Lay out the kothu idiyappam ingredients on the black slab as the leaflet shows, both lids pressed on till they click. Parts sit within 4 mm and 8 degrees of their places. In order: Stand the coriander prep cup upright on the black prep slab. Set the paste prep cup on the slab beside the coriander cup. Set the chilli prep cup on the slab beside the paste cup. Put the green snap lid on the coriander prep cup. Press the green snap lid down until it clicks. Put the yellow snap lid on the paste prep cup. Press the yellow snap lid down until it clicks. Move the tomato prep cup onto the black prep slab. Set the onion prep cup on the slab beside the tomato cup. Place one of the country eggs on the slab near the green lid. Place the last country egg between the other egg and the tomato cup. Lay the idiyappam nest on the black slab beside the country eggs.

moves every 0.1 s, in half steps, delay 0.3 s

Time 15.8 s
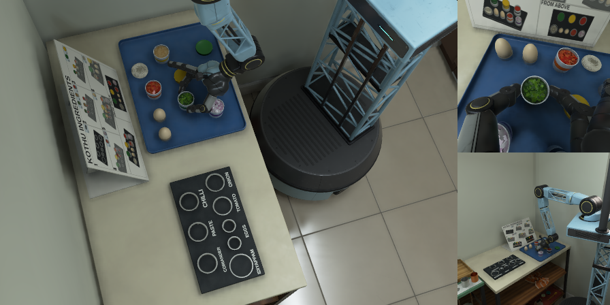C569 R489913458433571477462494592047t500465675i530626655m500536679r470624658e502754460

R502460486
R502478490
hold
hold
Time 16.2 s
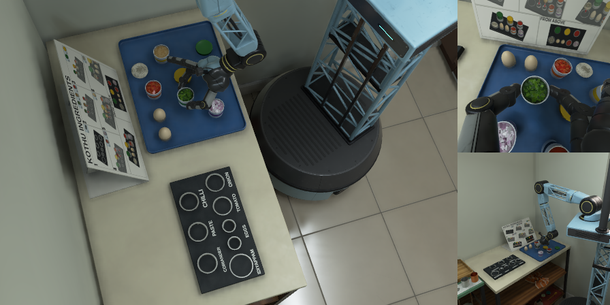C569 R490902457433571477462494592047t500465675i530626655m500536679r470624658e503743459

hold
R502496486500498500500
R505494467500496500500
R509494439500494500500
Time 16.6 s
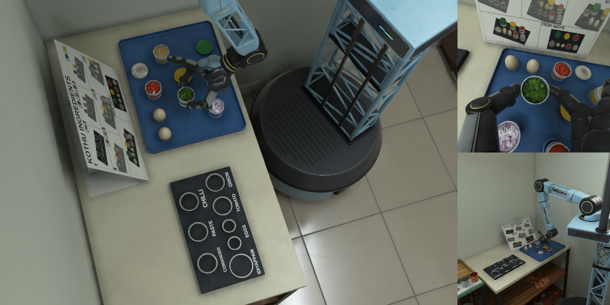C569 R490900455433571477462494592047t500465675i530626655m500536679r470624658e504740459

R512496416501490498500e525488446
R514498400501488498500
R515498393503488499500
R517500392501488498500
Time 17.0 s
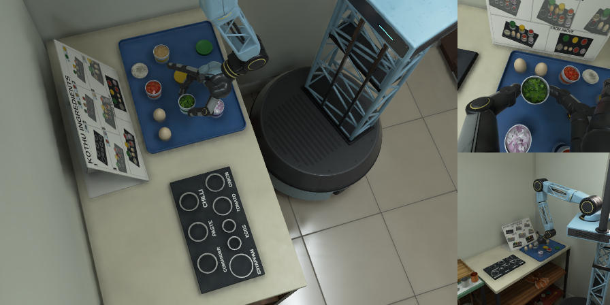C569 R491899446434571475459494591047t500465675i530626655m500536679r470624658e506739455

R517500392500488500500
R515500393500488500500e535494443
R516500391500488500500e538492440
R517500392500486500500e535494448
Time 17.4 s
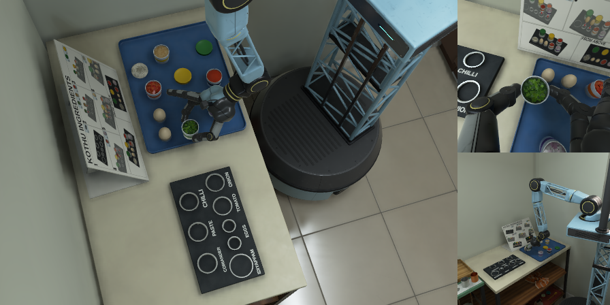C569 R495899421437571469450493586047t500465675i530626655m500536679r470624658e514736439

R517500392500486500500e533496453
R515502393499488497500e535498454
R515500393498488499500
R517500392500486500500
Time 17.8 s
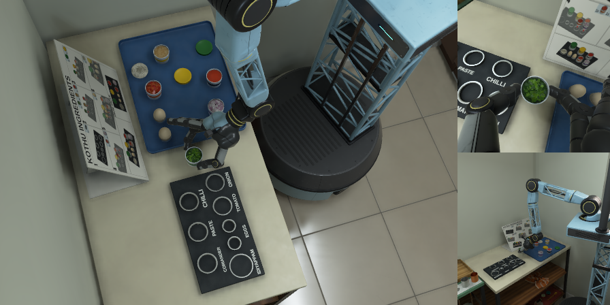C569 R498899398441572463442493581047t500465675i530626655m500536679r470624658e521736428

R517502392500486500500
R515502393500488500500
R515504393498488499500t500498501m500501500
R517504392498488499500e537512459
